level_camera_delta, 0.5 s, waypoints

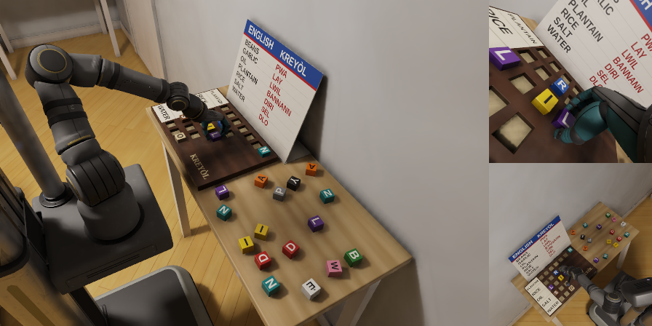R -95 719 880, 2 100 0, 88 -1 48, 36, tips 13 14 105, 18 64 105, 3 63 105. Base. Camera 755, 0 69 72, 100 0 0

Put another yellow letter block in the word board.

R520465469500500500501t500500500i499500500m500501500 B500500500
